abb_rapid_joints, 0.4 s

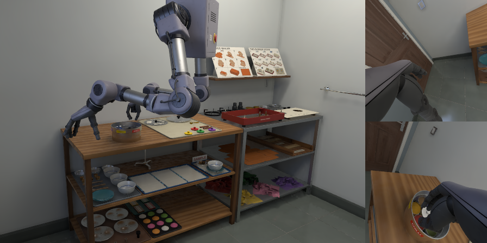R joints -11 2 105 0 -52 5, 434 -280 161, 8 3 -100, 99 -6 8, 24, tips 15 28 124, 22 66 125, 5 66 125, -11 40 66, -27 38 59. L joints -26 25 126 13 -62 16, 354 346 232, 0 0 -100, -100 0 0, 96, tips 15 12 123, 26 -105 124, 5 -106 125, -16 -106 122, -40 -102 103. Torso joints 695. Base. Camera -342 1361 593, 26 -93 -24, -96 -28 3
T_ROB_R: MoveAbsJ [-11.2,1.7,105.0,0.0,-52.2,5.1], vmax, fine, tool0;
T_ROB_R: g_MoveTo 23.6;
T_ROB_R: Set_thumb [15.0,27.6,124.2];
T_ROB_R: Set_index [22.2,66.0,125.3];
T_ROB_R: Set_middle [5.0,66.3,125.2];
T_ROB_R: Set_ring [-11.3,40.0,65.8];
T_ROB_R: Set_little [-27.1,37.9,59.3];
T_ROB_L: MoveAbsJ [-25.6,24.6,126.1,12.6,-61.9,16.2], vmax, fine, tool0;
T_ROB_L: g_MoveTo 96.0;
T_ROB_L: Set_thumb [15.0,12.0,123.1];
T_ROB_L: Set_index [25.9,-105.4,124.4];
T_ROB_L: Set_middle [5.0,-106.2,125.3];
T_ROB_L: Set_ring [-16.1,-106.3,121.7];
T_ROB_L: Set_little [-39.7,-102.0,103.2];
Set_torso [695.3];
Set_base [0.0,0.0,0.0];

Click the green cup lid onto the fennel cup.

T_ROB_R: MoveAbsJ [-21.2,8.7,106.1,-10.7,-46.8,31.5], vmax, fine, tool0;
T_ROB_R: g_MoveTo 26.3;
T_ROB_R: Set_thumb [15.0,26.2,124.2];
T_ROB_R: Set_index [22.0,67.4,125.3];
T_ROB_R: Set_middle [5.0,67.6,125.2];
T_ROB_R: Set_ring [-11.6,40.6,65.2];
T_ROB_R: Set_little [-27.4,38.0,58.6];
